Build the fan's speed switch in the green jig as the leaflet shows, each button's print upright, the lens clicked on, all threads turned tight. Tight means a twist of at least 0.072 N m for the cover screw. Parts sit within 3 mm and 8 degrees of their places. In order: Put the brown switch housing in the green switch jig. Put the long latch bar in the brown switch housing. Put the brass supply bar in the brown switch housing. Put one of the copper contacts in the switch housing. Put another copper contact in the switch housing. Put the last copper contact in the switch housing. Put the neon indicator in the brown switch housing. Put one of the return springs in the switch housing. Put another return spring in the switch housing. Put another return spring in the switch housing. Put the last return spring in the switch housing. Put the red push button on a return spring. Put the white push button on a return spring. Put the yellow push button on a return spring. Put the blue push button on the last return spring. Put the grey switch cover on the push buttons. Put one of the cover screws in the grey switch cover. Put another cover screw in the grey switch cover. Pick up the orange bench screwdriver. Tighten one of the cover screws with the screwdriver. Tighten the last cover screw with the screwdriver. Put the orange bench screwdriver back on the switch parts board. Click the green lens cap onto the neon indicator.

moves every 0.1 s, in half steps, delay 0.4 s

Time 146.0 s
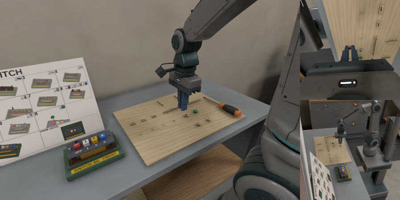C529 R521579373500600501452499588008e553477301

R405502468
R405502468
R404500466
R404502466
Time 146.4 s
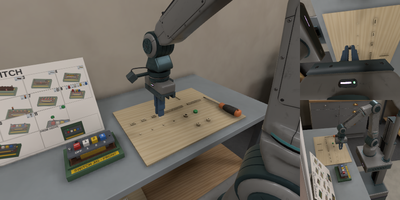C529 R500580366500600501452500588008e548477303

R407506467500500500500
R420518471
R438526476
R466522486e461512507
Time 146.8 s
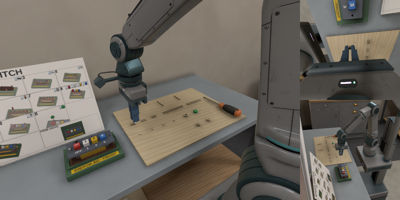C529 R479579359500600500452500588008e539479306

R489512497
hold
hold
hold
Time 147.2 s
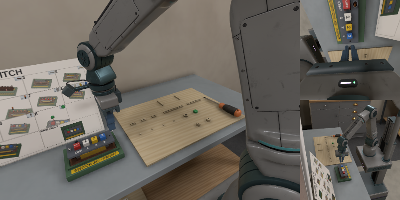C529 R462583352500600500452500588008e528482310

hold
R503506496496500502500
R503510496495502503500
R504512498
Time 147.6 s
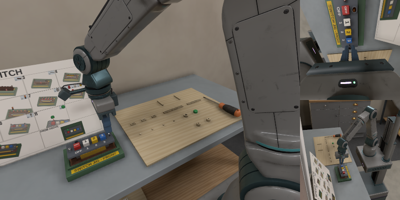C529 R460584352500600500452500588008e526482310

R501512497498500501500
R501508497
hold
hold
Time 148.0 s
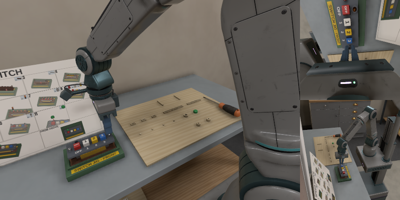C529 R460585352499600498453501588008e526482310

hold
R502504499
R502510499
R501512497
R501510497
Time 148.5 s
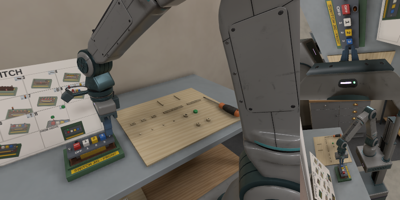C529 R460587352499600497452502588008e525483311

R501506497
R502504499
hold
hold
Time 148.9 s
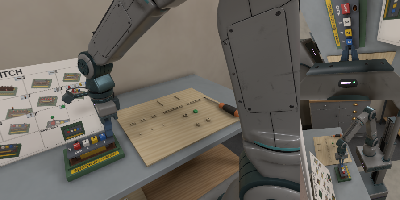C529 R460588352499600497452502588008e525483311

R501500497500500500510
R501500497500500500506
hold
R502502499
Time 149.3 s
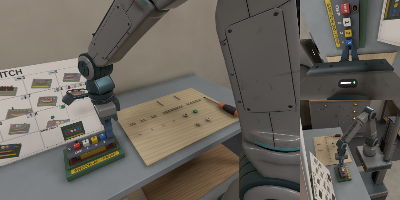C529 R460589352499600497452502588008e524483311

hold
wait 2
R502486499
R507474501500502500500
R536470508500512500500
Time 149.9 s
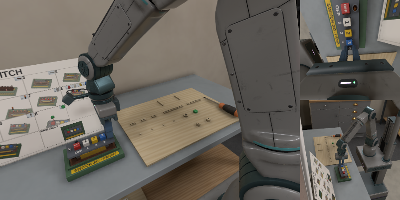C529 R460589352499600497452502588014e524483311

R566476520500524500534
R591488527500532500500
R600498532502536499500
R604502532501538497500
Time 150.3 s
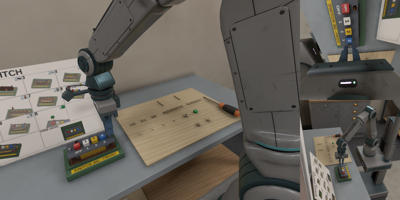C529 R462585352499600497454502589014e526482311

R604500532499536498500
R604500532500536500500
R604502532502536499500
R604502532501536497500
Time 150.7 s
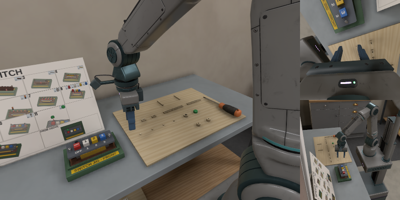C529 R481583359498600498477502597048e537479308

R605502534501536497500
R605500534500536500500
R604500532500536500500
R602502533501536497500
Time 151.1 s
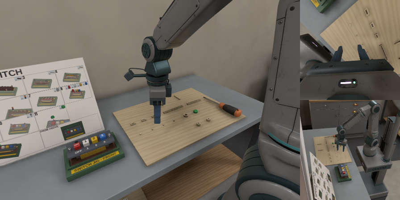C529 R503583367498600499504502600048e547478305

R602502533501536497500
R602502533501536497500
R602502533501536497500
R602502533502536499500
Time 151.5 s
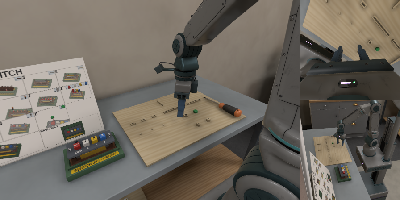C529 R526583375498600499531502595048e552477303

R604500532502536499500
R605500534502536499500
R602504533499538498500
R602510533499536498500e479516572
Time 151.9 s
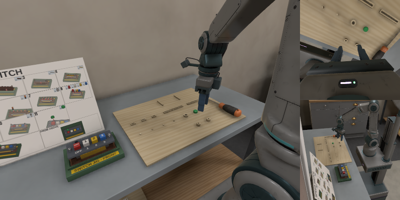C529 R545583381499600500552501585048e553477306

R597516531502534499500
R573528523502530499500
R545538513501522497500
R521528505501512497500
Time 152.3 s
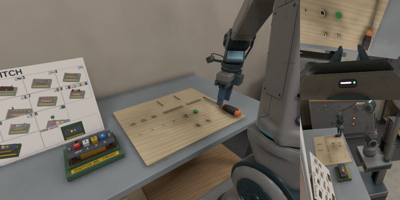C529 R570583390499600500576501565048e551479314

hold
hold
hold
hold
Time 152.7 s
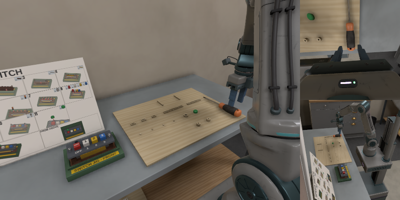C529 R584590395500600500587500549048e549483328

hold
R500516500
R500532500
R502544499500502500500
R501544497
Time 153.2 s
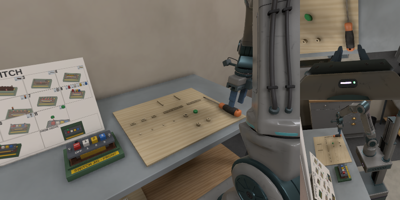C529 R584590395500600501588500548048e549483329

R501538497
R501530497
R501518497
hold
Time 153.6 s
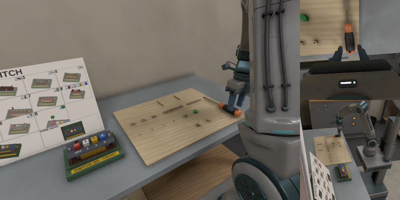C529 R584595395500600501588500548048e548485332

hold
R502500499500500500497
R502502499500500500496
hold
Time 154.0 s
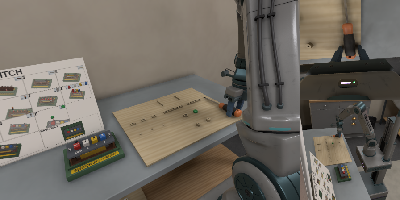C529 R584602395500600501588500548048e548486337

R501500497500500500497
hold
R500500500500500500497
R500502500
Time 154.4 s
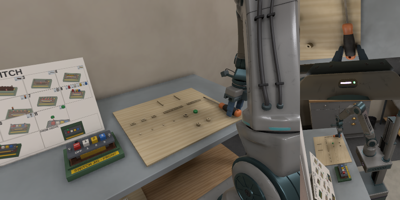C529 R584602395500600501588500548044e548486337

R501502497500500500497
R501502497
R501502497500500500497
hold
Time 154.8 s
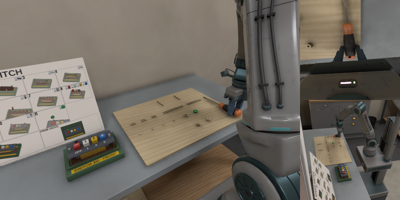C529 R584602395500600501588500548038e548486337

hold
hold
hold
R502484499496500497500
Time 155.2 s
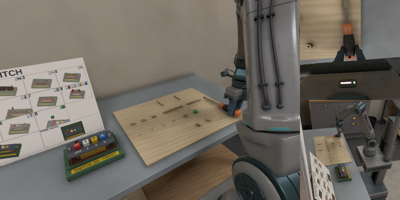C529 R584602395500600500588500548033e548486337

R499464498490500494500
R490448489481498490500
R482442478475498486500
R471444470470500486500
R463452463469500484500e461504498
R463468467468500483500
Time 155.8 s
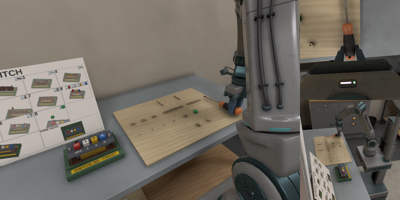C529 R584599395502600498588499548033e547486335

R466480477469500484500
R478494496479500490500
R487500509491500496500
R490502512
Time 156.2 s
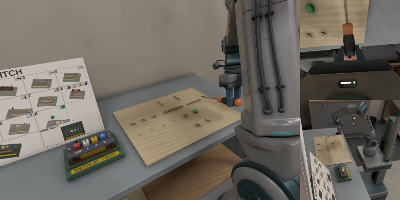C529 R578586389513596477588500548033e541485332

R493500513
R493488517506500503500
R488472524514500509500
R483462532516500510500
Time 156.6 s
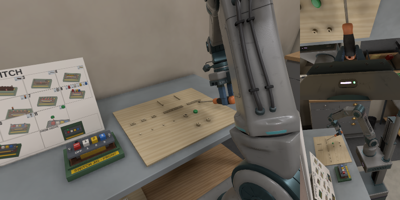C529 R573584388521590463587500548033e535488336

R478458536518500509500
R478460541518500509497
R477462543516500510500
R476466546515500508500
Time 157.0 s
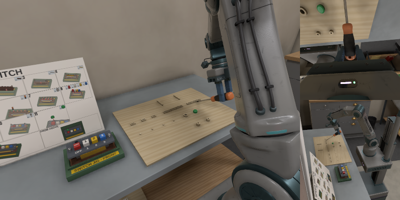C529 R571581391519592466588500548033e536487335

R474470550515500508496
R471476553518500509508
R470482556519500510500
R470490556519500510500
